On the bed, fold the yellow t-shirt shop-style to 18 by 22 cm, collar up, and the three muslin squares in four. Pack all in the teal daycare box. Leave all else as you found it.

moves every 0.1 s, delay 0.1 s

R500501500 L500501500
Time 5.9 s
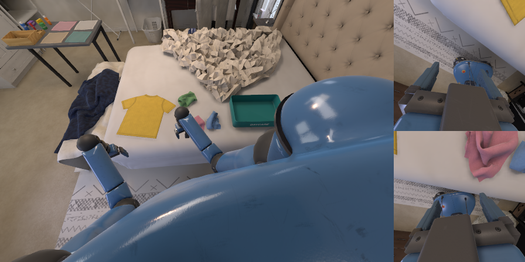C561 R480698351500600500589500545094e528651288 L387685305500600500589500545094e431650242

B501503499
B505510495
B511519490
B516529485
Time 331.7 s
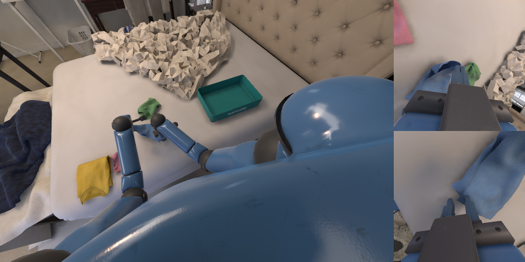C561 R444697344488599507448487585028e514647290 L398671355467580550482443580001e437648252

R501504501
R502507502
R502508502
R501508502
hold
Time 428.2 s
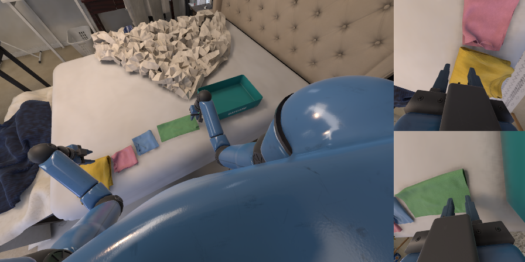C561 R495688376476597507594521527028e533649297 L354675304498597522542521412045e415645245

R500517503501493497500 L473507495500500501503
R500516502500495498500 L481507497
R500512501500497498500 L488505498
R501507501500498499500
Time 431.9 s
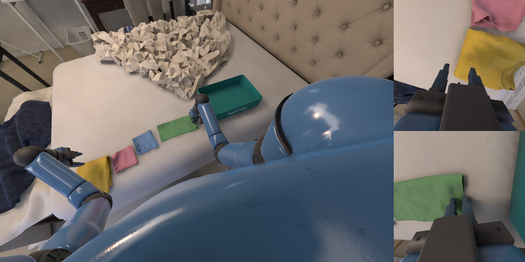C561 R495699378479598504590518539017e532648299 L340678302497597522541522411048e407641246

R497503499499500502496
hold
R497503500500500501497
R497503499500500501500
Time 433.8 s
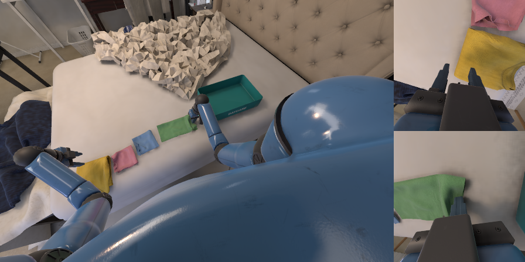C561 R493698376475597503590522539000e532648299 L341678302497597522541521411048e407641246

R500495500501500495520
R500498500501501494500
R501500500501501494530
R502501500500500495500
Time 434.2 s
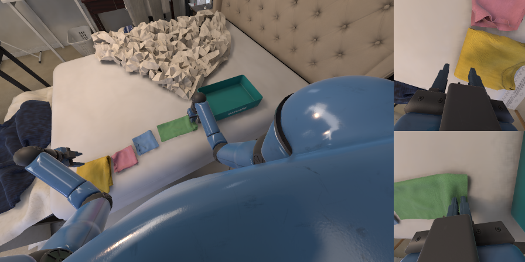C561 R493696376483598504591514538016e530648299 L341678302497597522541522411048e407641246

R501501500500500497500
hold
hold
R501505501
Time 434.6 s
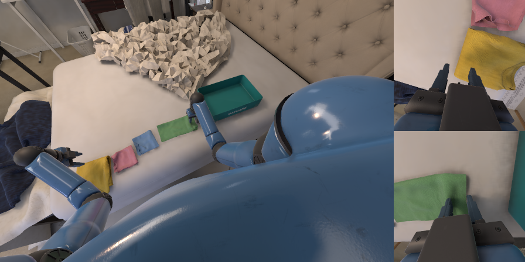C561 R493696376488599505592510538036e530648300 L341678302497597522541521411048e407641246

R502508501
R503509501
R503509501
hold
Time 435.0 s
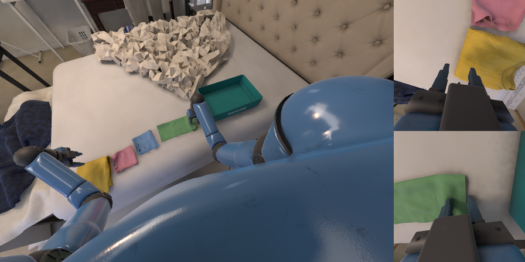C561 R494698377488599505592510538036e530648300 L341678302497597522541521411048e407641246

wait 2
R500503500
hold
R500504500
hold
R500504500500500500500
hold
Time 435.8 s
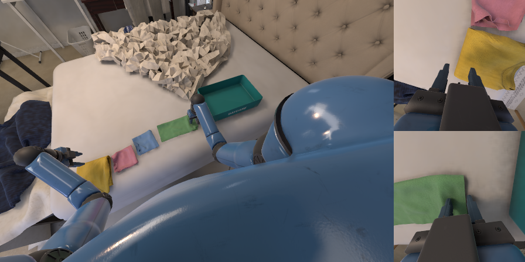C561 R494699377488599505592509538036e530648300 L341678302497597522541522411048e407641247

hold
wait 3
R500504500500500500496
R499504500
R498504500499500501492
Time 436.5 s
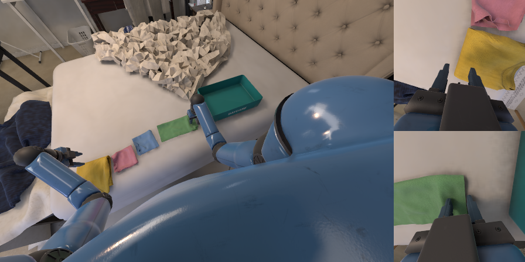C561 R494699377489599505592509538036e530648300 L341678302497597522541522411048e407641246

R498504499
R497503499500500502493
R496503498
R496503498499500502497
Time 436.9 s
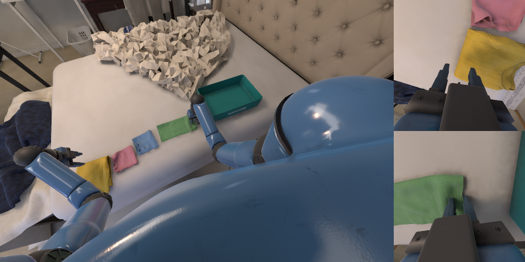C561 R494699377488599505592509538022e530648300 L340678302497597522541522411048e407641246

R496503499
R497503499500500501494
R496504499500500501500
R497503499499500501497
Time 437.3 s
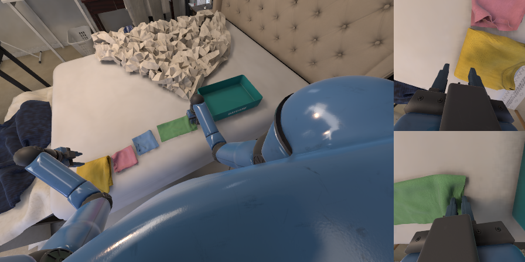C561 R493699376487599504592511538014e530648300 L340678302497597522541522411048e407641246

R497503499499500502500
R498503499500500502497
R498503499
R498504499499499501497
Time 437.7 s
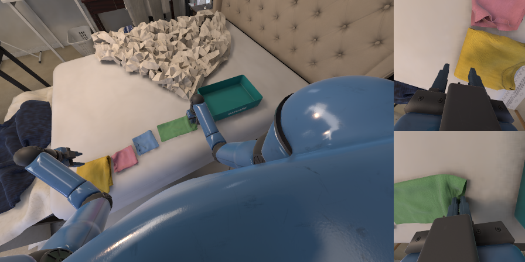C561 R492699376485599504592512538008e530648300 L341678302497597522541522411048e407641246

R497504499
R498503499
R498503499
R498504499
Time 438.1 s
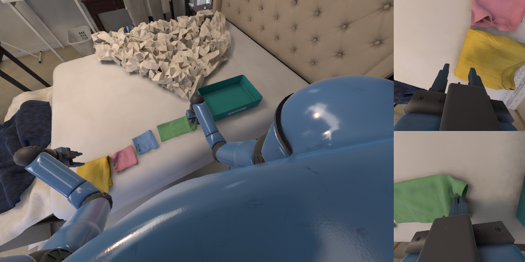C561 R491699376484599503591513539003e530647300 L341678302497597522541522411048e407641246

hold
hold
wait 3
R499502499
R499500499501500499500
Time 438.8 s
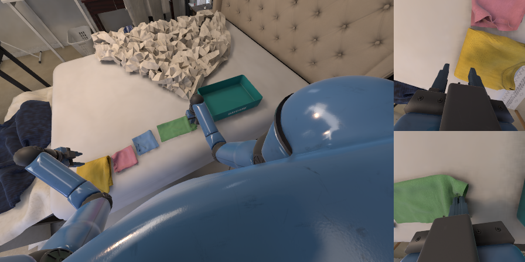C561 R491699376484599503591513539003e529647300 L340678302497597522541522411048e407641246

R499496499502500498500
R499492499502500497500
R499490499503501496500
R498489500504501496500
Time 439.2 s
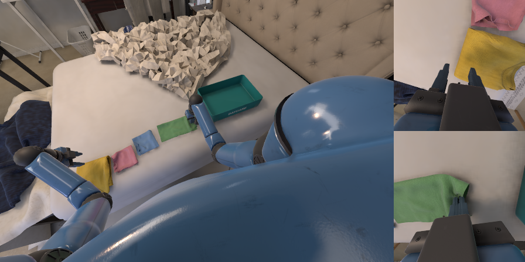C561 R491697375487599505592510539003e529648299 L341678302497597522541521411048e407641246

R499489500503500496500
R499491500502500497500
R499494499502500498500
R499496499502500498500
